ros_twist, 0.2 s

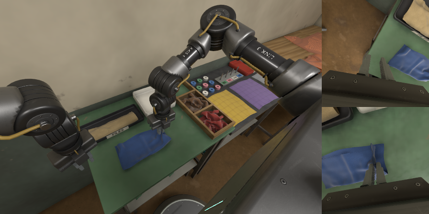R 443 -68 46, 0 -1 -100, -10 -99 1, 7. L 451 244 122, 0 0 -100, 21 -98 0, 26. Base. Camera 161 175 615, 52 -43 -74, -60 -80 5

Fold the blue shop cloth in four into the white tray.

right_twist: {linear: {x: -0.006, y: -0.018, z: -0.053}, angular: {x: 0.00, y: 0.00, z: 0.00}}
right_gripper: {position: 0.004}
left_twist: {linear: {x: 0.000, y: 0.000, z: 0.000}, angular: {x: 0.00, y: 0.00, z: 0.00}}
left_gripper: {position: 0.026}
cmd_vel: {linear: {x: 0.000, y: 0.000}, angular: {z: 0.00}}
